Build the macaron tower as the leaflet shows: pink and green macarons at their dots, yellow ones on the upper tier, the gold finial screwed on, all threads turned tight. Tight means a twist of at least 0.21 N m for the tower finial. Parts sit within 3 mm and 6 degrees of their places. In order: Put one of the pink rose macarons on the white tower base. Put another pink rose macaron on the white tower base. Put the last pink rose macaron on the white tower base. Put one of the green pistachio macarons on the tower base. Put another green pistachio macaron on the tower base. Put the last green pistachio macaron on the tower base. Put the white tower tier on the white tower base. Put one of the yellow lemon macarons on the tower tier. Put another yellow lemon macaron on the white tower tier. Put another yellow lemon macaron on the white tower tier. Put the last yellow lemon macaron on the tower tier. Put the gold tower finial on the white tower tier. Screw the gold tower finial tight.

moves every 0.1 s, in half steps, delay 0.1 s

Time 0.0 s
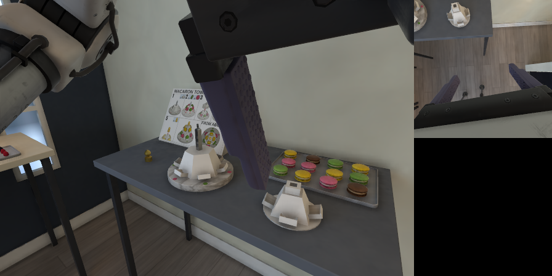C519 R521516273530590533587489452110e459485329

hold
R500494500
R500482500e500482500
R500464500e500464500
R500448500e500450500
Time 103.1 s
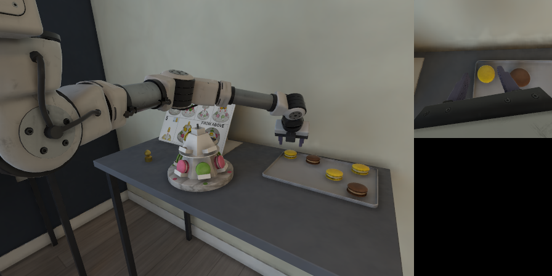C519 R582579447526577559592500460062e480515396

R502512502
hold
hold
hold
R502506502
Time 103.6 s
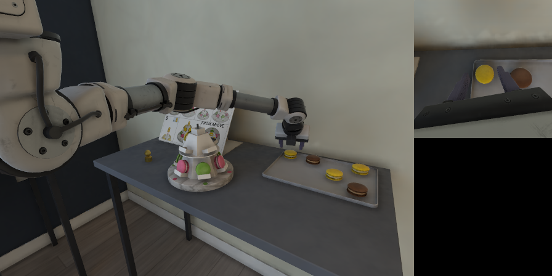C519 R582582448526577559592500460062e481517395

R503514505
R503524507
R505530507
R505530507
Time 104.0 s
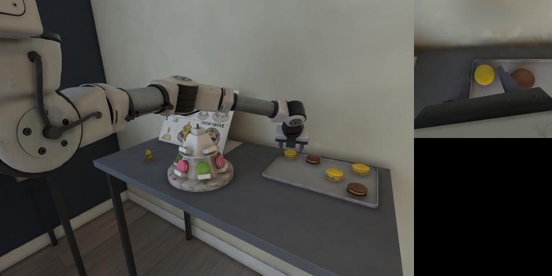C519 R582585449526577559592500460062e482518395

R503526505
R501516506
R500510502
hold
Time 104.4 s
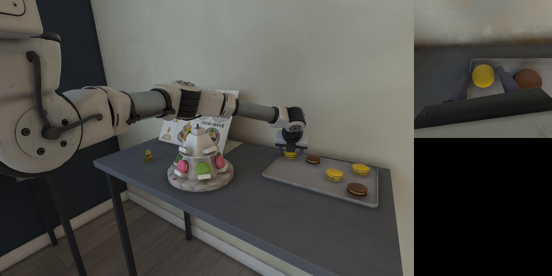C519 R583589450526577559592500460062e483522394

R500502500
hold
R500500500500500500482
hold
hold
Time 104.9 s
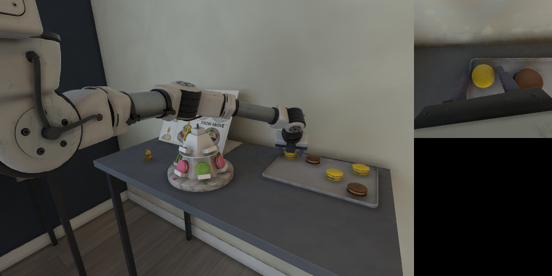C519 R583590450526577559592500460062e484522394

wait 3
R500500500500500500495
hold
hold
R500494500
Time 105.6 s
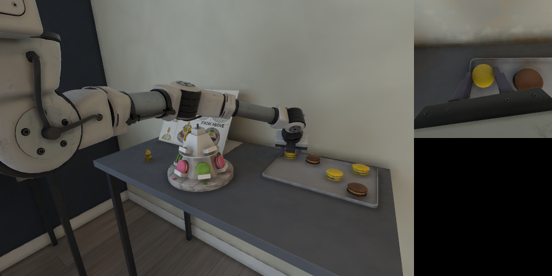C519 R583590450526577559592500460047e483522394

R500488500
R500474500
R496460499
R478442498497500506500
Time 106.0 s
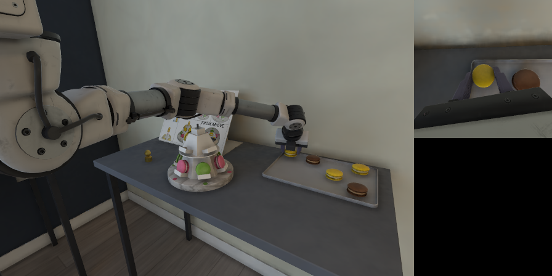C519 R583586450526577559592500460047e483521394

R456432498492502511500
R436438496483506517500
R420452493475508526500
R414464490470508529500
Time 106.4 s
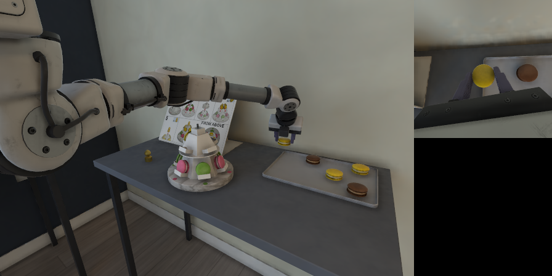C519 R574574449521583552590504457047e476512397

R412468489468510531500
R412470489468510529500
R410468489468510529500
R413468488468510529500
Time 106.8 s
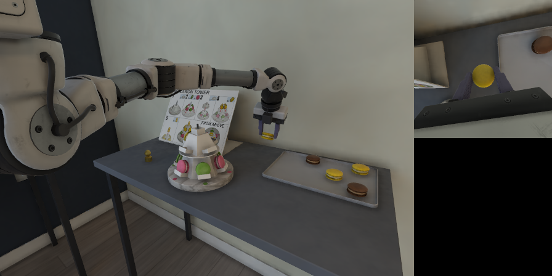C519 R556567447507594533585511449047e468506400

R413464488466512528500
R414462484465512526500
R414460484465512526500
R416460480465510524500
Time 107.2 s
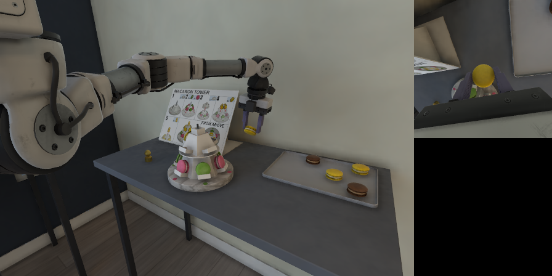C519 R539560444492599511578513439047e462502400

R414460480465510524500
R413462477465512524500e486478499
R413462475463512524500e487464493
R411466475463512522500e485458493
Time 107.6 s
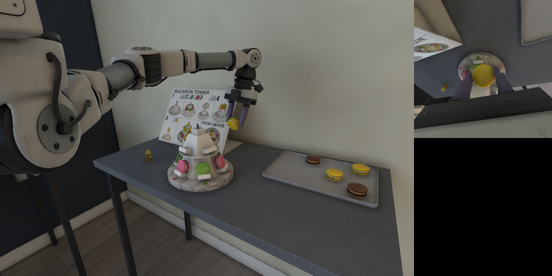C519 R522552439476597490571510430047e459499400

R413472473464510520500e479462492
R420492473470508517500e472480499
R433512475477506512500e467496504
R457528482486504508500e475500503
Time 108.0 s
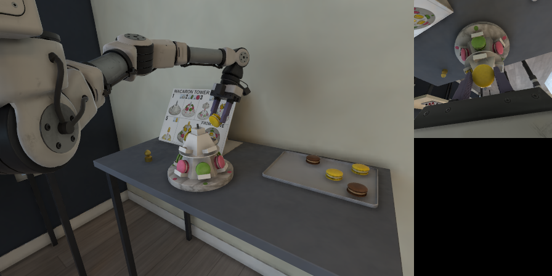C519 R506549434464589472565502424047e454492399

R478532490e488494500
R491528494e496496499
R494518497
R498508500
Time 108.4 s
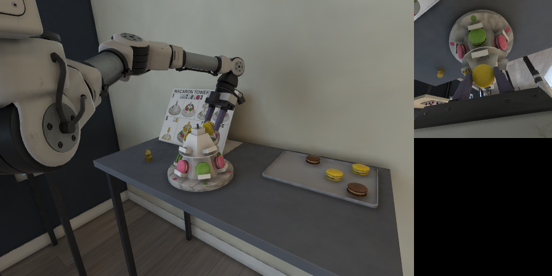C519 R502554432462587468564500423047e451491400

hold
hold
hold
R498504498
R495508495
